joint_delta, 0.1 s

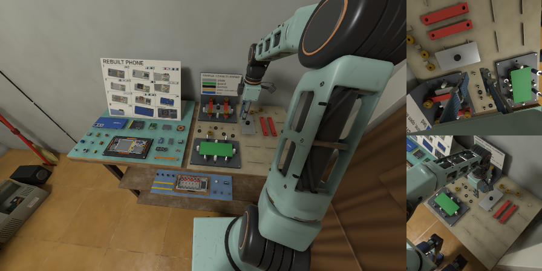R joints 19 26 16 94 -7 62 -85, 531 -59 90, -1 1 -100, -100 10 1, 34. Torso joints 290. Base. Head 0 49. Camera -2 135 559, 66 0 -75, 0 -100 0

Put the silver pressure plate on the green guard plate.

R513558489432485505471500 B500500500
